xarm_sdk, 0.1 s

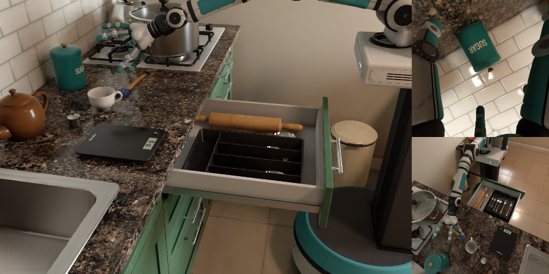R 1005 178 287, 88 18 -44, 42 15 90, 158, tips 0 -91 147, 113 -37 129, 53 73 147, -53 73 147, -112 -36 129. Camera 376 1493 788, 19 -83 -52, -98 -22 -1
arm.set_servo_cartesian([1005.2, 177.6, 286.8, 116.2, 3.3, 103.1])
arm.set_gripper_position(850)
arm.move_thumb(0.0, -90.5, 146.8)
arm.move_index(113.0, -36.9, 129.0)
arm.move_middle(53.1, 72.5, 146.9)
arm.move_ring(-52.9, 72.7, 147.1)
arm.move_little(-112.3, -36.3, 129.1)

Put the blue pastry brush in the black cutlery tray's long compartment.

arm.set_servo_cartesian([1021.4, 169.1, 274.9, 112.7, 0.5, 100.9])
arm.move_thumb(0.0, -89.9, 145.9)
arm.move_index(113.2, -37.1, 128.8)
arm.move_middle(53.4, 72.8, 146.8)
arm.move_ring(-53.1, 72.9, 147.0)
arm.move_little(-112.0, -36.8, 129.4)
